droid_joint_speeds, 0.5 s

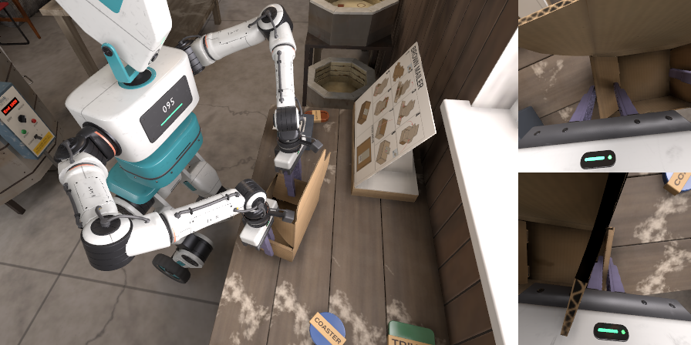R joints 102 31 -112 96 90 -69 63, 515 -144 783, 15 0 -99, 2 -100 0, 9. L joints 115 19 -123 95 108 -57 67, 503 65 819, 14 -9 -98, 2 -99 10, 43. Torso joints 249. Base. Camera 716 -472 1634, -33 52 -79, 89 45 -7

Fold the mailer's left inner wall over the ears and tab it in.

[0.00, 0.00, 0.00, 0.01, 0.00, 0.00, 0.00, 1.00, -0.02, -0.11, -0.13, -0.06, -0.04, -0.04, 0.04, 0.69, -0.001, 0.000, 0.000, 0.000]
